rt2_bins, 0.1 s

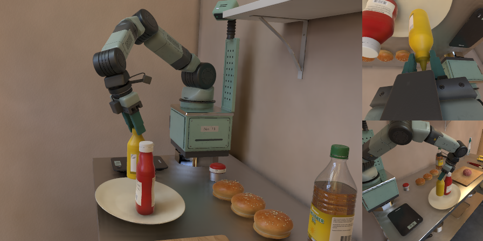R 328 359 228, -39 -16 -91, 38 -92 0, 33. Camera 487 1390 450, -28 -94 -18, -96 27 4

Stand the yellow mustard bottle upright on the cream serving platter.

0 131 130 120 128 127 125 176
